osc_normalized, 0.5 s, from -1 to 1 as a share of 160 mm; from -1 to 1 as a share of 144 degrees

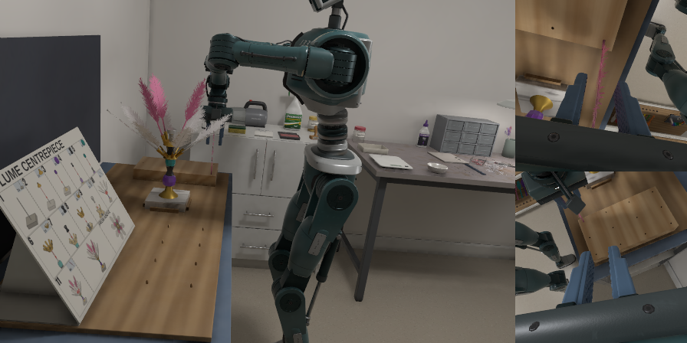R 403 -288 345, 14 67 -73, 98 -20 0, 18. L 375 -58 173, 0 21 -98, -100 0 0, 32. Base. Camera 318 1445 548, -7 -95 -30, -99 4 11

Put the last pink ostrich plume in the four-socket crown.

[0.000, 0.000, 0.000, 0.000, 0.000, 0.000, 0.67, 0.000, -0.002, -0.011, 0.001, 0.000, -0.004, 1.00, 0.000, 0.000, 0.000]
